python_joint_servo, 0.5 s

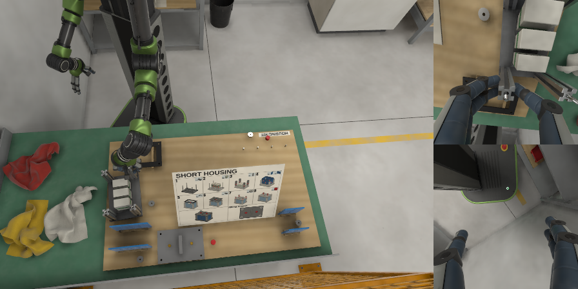R joints 1 -28 84 0 -96 -1, 128 -222 789, 0 0 -100, 100 0 0, 126, tips 0 -75 146, 12 74 147, -12 74 147. L joints 25 3 89 41 -84 100, 494 331 970, 3 -2 -100, 58 -81 3, 18, tips 0 18 145, 12 -17 146, -12 -17 146. Torso joints 843. Base. Camera 717 747 2075, -40 -12 -91, -41 91 7
right.servo_j([0.010, -0.490, 1.461, -0.007, -1.667, -0.009])
right.gripper.move(0.126)
right.move_thumb(0.000, -0.075, 0.146)
right.move_index(0.012, 0.074, 0.147)
right.move_middle(-0.012, 0.074, 0.147)
left.servo_j([0.435, 0.059, 1.562, 0.712, -1.474, 1.737])
left.gripper.move(0.018)
left.move_thumb(0.000, 0.018, 0.145)
left.move_index(0.012, -0.017, 0.146)
left.move_middle(-0.012, -0.017, 0.146)
torso.move(0.843)
base.move(0.000, 0.000, 0.000)

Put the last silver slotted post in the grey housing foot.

left.servo_j([0.421, 0.083, 1.525, 0.678, -1.492, 1.769])
left.gripper.move(0.003)
left.move_thumb(0.000, 0.005, 0.141)
left.move_index(0.012, -0.006, 0.142)
left.move_middle(-0.012, -0.006, 0.142)
